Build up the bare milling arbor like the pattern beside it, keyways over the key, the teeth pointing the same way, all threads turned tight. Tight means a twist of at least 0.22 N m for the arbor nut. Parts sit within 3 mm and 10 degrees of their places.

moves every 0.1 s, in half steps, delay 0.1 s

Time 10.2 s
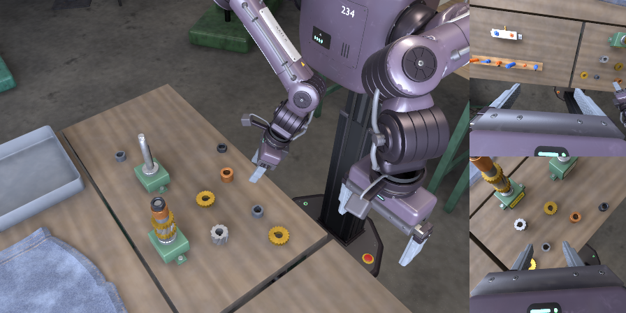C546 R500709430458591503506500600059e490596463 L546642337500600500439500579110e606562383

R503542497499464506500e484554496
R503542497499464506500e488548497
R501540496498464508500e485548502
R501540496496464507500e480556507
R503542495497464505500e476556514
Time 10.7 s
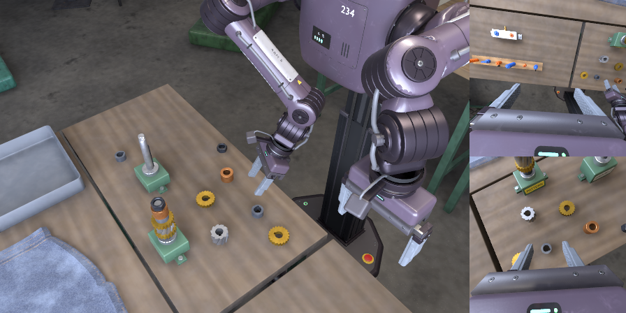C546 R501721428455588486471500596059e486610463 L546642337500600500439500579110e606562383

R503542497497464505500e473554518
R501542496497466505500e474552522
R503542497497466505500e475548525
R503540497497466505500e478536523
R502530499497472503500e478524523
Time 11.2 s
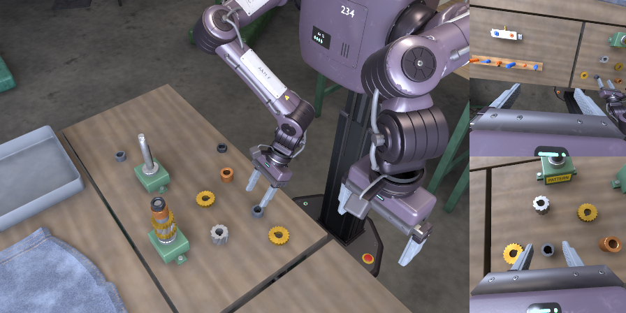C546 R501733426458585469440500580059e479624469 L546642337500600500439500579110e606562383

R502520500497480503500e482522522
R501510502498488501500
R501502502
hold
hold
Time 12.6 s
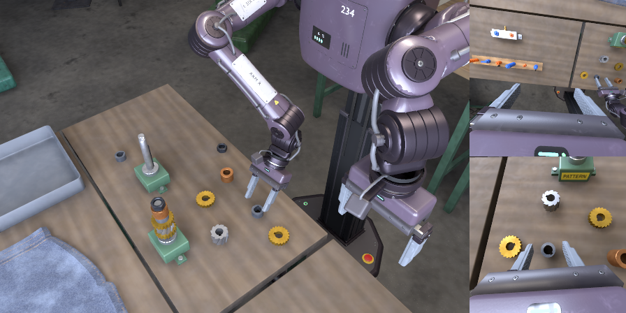C546 R502737426461584462430500572059e477626472 L546642337500600500439500579110e606562383

R500526500e492534516
R500532500e493542521
R500530500e495538519
R501528502498500500500e499530514
R501524502e502522509
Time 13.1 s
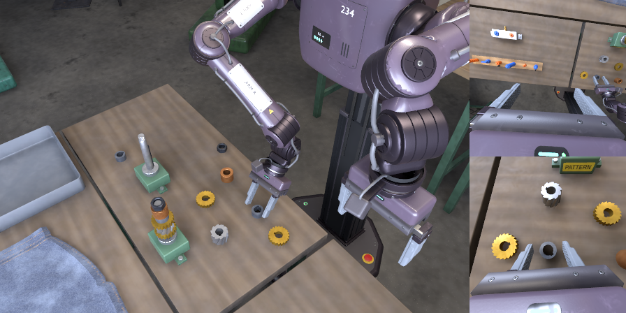C546 R502746425461584462431500572059e475636477 L546642337500600500439500579110e606562383

R499514504e501512504
hold
hold
R501498502500500500463
hold
hold
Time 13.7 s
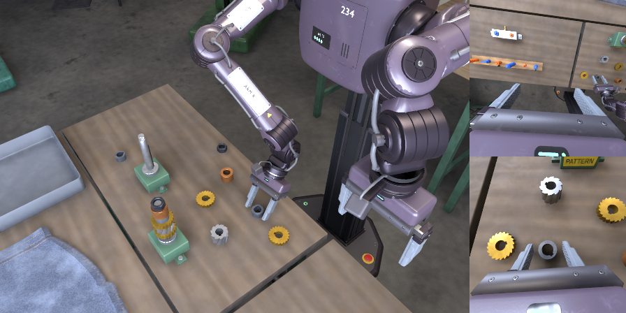C546 R502748425461584462431500572059e475638477 L546642337500600500439500579110e606562384

R500498502
hold
hold
hold
hold
R492478506500506500500
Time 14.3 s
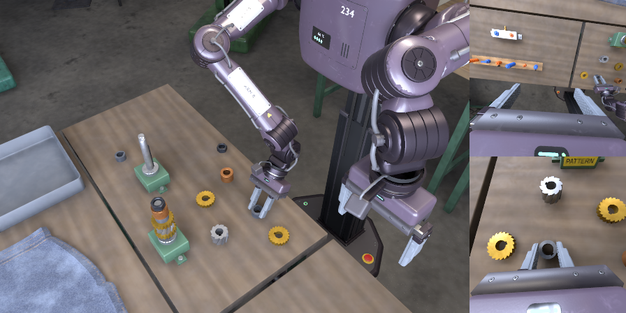C546 R501748425461584462431500572035e475638477 L546642337500600500439500579110e606562384

R481456512500512500500
R464442520500516500500
R447436530500518500500
R436434533500520500500
R433438535500522502500
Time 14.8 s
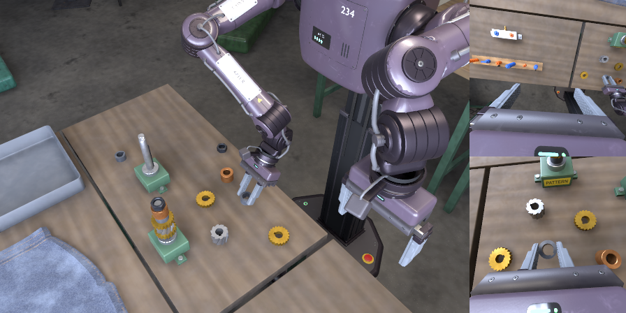C546 R490732431456584468442501582035e466631486 L546642337500600500439500579110e606562384

R431442536500522502500e469460542
R429446538500520500500e471456548
R427446537500520500500e475456551
R425448537500522500500
R424450539500522500500
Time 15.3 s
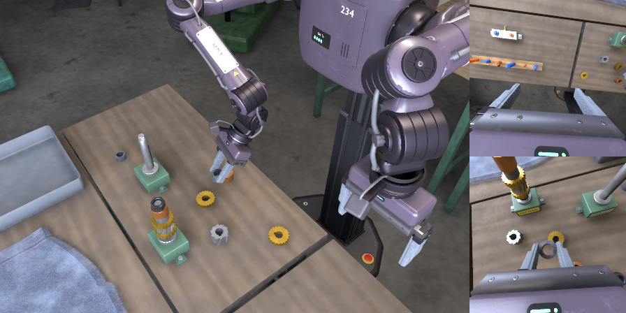C546 R469717440450584478460501592035e458620500 L546642337500600500439500579110e607562383

R424452540500522500500
R424452541500522500500
R424454541501520502500
R422456540501520502500
R420458540500522500500
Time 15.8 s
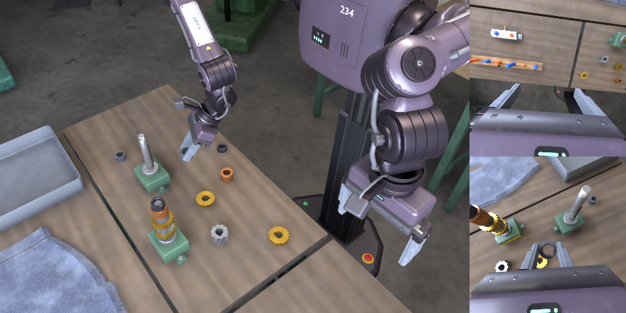C546 R447704450447584489480500598035e454612516 L546642337500600500439500579110e607562383

R420460540500522500500e501474546
R419464541500520500500
R422470540500520502500
R426478539500520502500
R443492531500514500500
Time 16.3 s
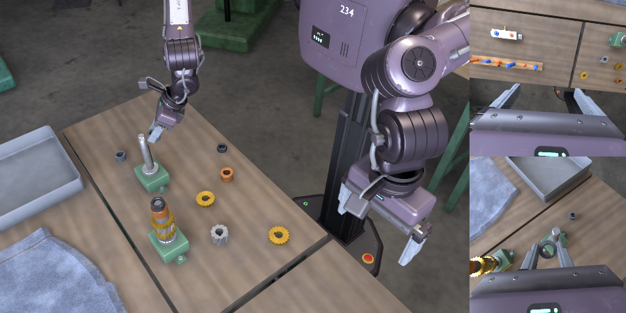C546 R424696460446584500500500600035e454608527 L546642337500600500439500579110e607562383

R462502521500510500500
R481502512
hold
hold
hold
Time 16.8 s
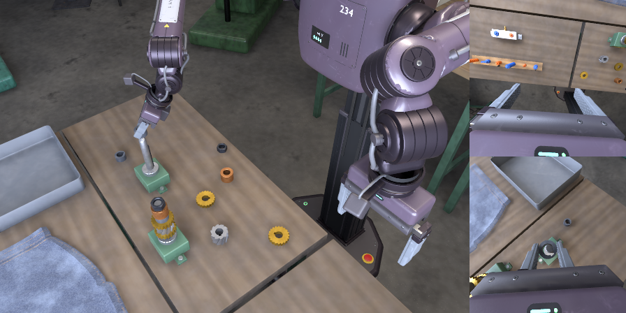C546 R419696463446584502505500600035e454608529 L546642337500600500439500579110e607562383

hold
R501500502
R499502504
R498508510
R498514510500498500500
R499522506
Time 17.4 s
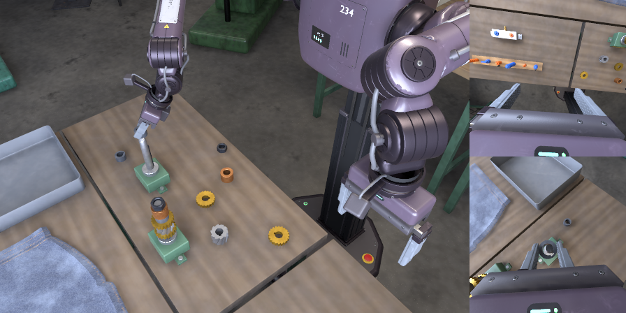C546 R418698463446584502504500600035e454609530 L546642337500600500439500579110e607562383

R501532502
R504542501
R502550500
R503560503e497522479
R503562503
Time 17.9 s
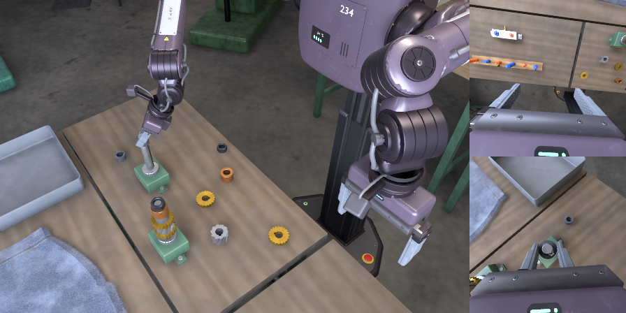C546 R418710464445584502504500600035e454615527 L546642337500600500439500579110e607562383

R504562501
R504562501
R503562503
R503554503
R504542501
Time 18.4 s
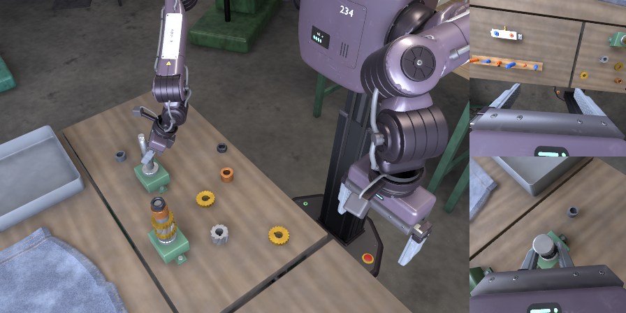C546 R418728464445584502504500600035e454623522 L546642337500600500439500579110e607562383

R504528501
R503518503
R504510501
R504504501
hold
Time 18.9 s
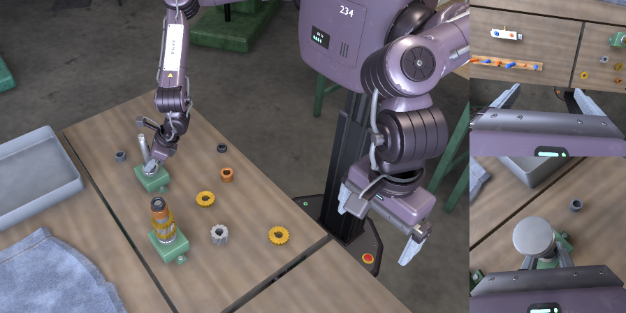C546 R418734464445584502504500600035e455626521 L546641337500600500439500579110e607562383

hold
R500500502500500500500
hold
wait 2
R501498502
hold
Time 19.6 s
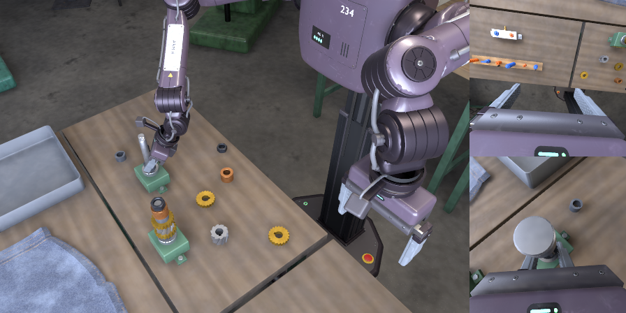C546 R417734464445584502504500600035e455626521 L546642337500600500439500579110e607562383

hold
hold
R501498502500500500525
hold
hold
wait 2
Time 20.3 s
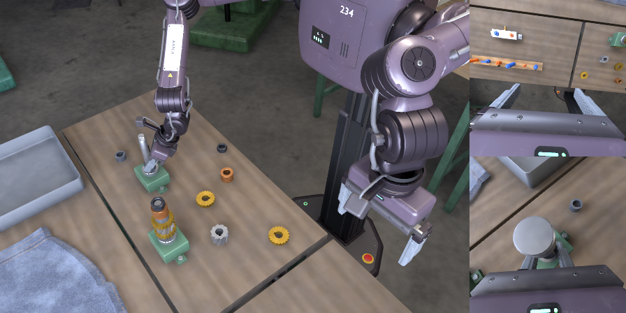C546 R418734464446584502504500600036e455626521 L546642337500600500439500579110e607562383

hold
hold
hold
R519486497
R542472488
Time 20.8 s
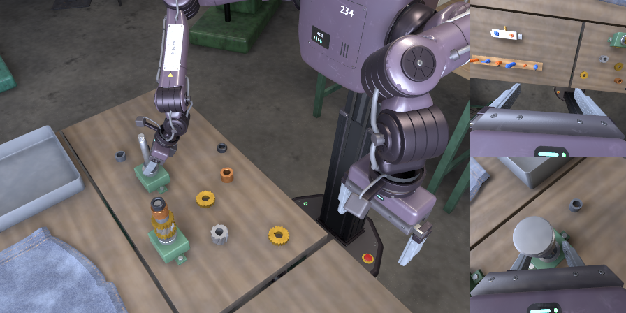C546 R418733464445584502504500600060e455625521 L546642337500600500439500579110e607562383

R564472477500502500500
R581480465500502500517
R587496456500502500500
R586510452500502500524e514526427
R583520449500502500500e521528419
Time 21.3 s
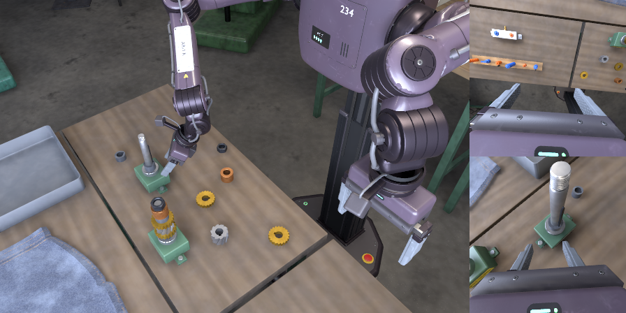C546 R438729455446584502505500600072e457629509 L546642337500600500439500579110e607562383

R581528450500502500500
R576536453500502500500
R569540458500502500500
R549540469500502500500
R529534483
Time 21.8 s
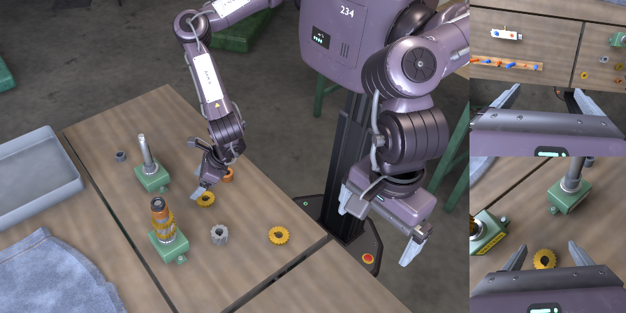C546 R459739441446584504507500600084e466640491 L546642337500600500439500579110e607562383

R514520495
hold
hold
hold
R500510502
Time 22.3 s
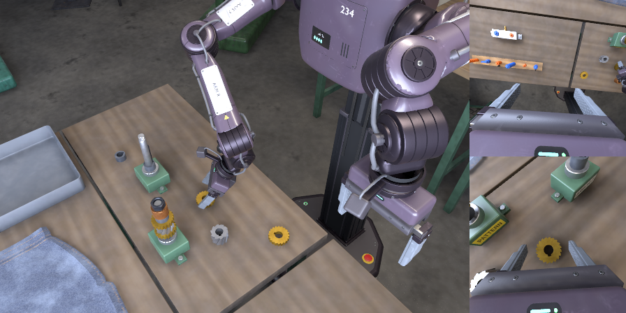C546 R462742440446584504507500600084e468642490 L546642337500600500439500579110e607562383

R499524504
R499526504
R501522504
R501512502
hold
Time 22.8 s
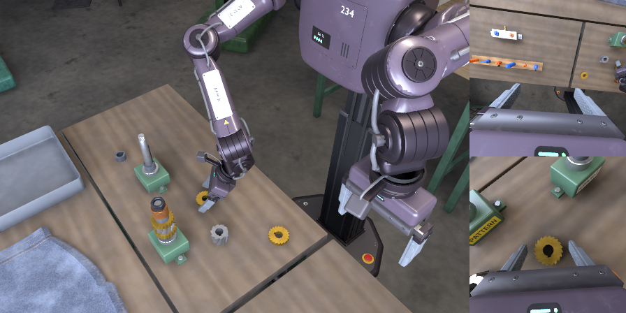C546 R461748440446584504507500600084e469644489 L546642337500600500439500579110e607562383

hold
R501498502500500500462
hold
hold
R499498504
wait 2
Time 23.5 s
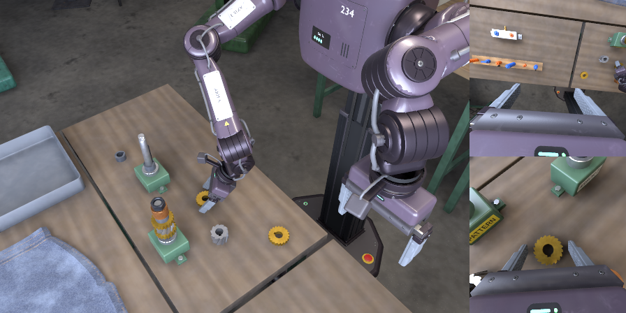C546 R461748440446584504507500600067e469644489 L546642337500600500439500579110e607562383

hold
hold
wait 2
R499474504498496500500
R497446505498488500500
R487422509500482500500
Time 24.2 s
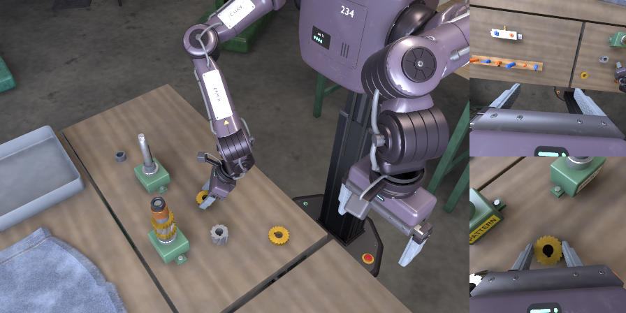C546 R461744440446584502504501600057e466641492 L546642337500600500439500579110e607562383

R480406514502480500500
R470402519500478500500e465428549
R461406523500478500500
R454410528500478500500
R449414530500478502500
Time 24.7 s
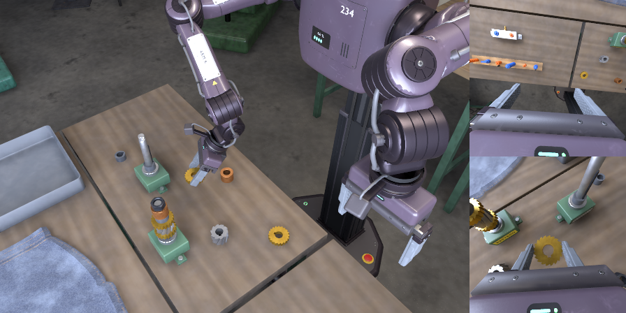C546 R453719444447584491484500599057e456622508 L546642337500600500439500579110e607562383

R444420535500478502500
R437426538500478500500
R430436542500478500500
R425446545500478500500
R422464546500478500500e520484592
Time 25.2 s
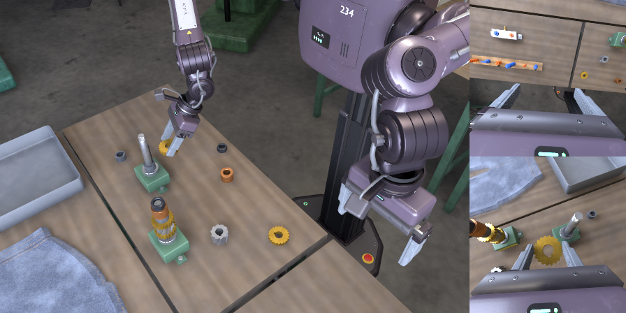C546 R435700454450584480463500593057e455611538 L546642337500600500439500579110e607562383

R423480544500478502500e522490576
R437494536500482502500e516504551
R456504526500488500500e511506530
R480504514
R497500505
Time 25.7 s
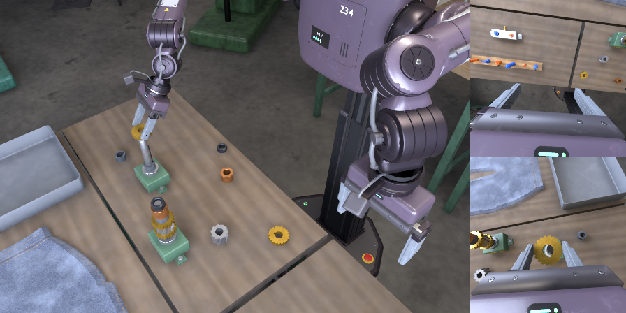C546 R417697463454584472449501586057e459610552 L546641337500600500439500579110e607562383

R504498501
R504496501500500502500
hold
hold
R504508501
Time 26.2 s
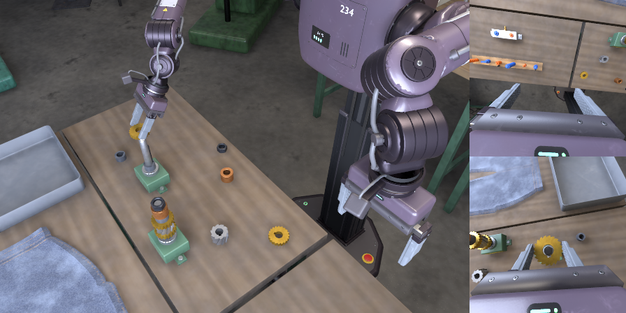C546 R417697463453584472449500586057e459610553 L546642337500600500439500579110e607562383

R504518501
R502524500
R502530500500500500500
R503542503
R502550500
